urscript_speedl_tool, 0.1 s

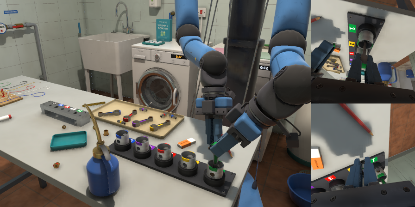R 167 381 612, 0 91 -42, 79 -25 -55, 11. L 152 334 503, -49 82 30, -52 0 -86, 14. Base. Camera 441, 0 40 92, 100 0 0

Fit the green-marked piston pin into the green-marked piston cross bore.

speedl(in_tool([-0.065, 0.092, 0.085, -0.11, 0.02, -0.10]), a=5) # right
rq_move(255) # right
speedl(in_tool([0.000, 0.000, 0.000, 0.00, 0.00, 0.00]), a=5) # left
rq_move(254) # left
set_base([0.000, 0.000, 0.00])
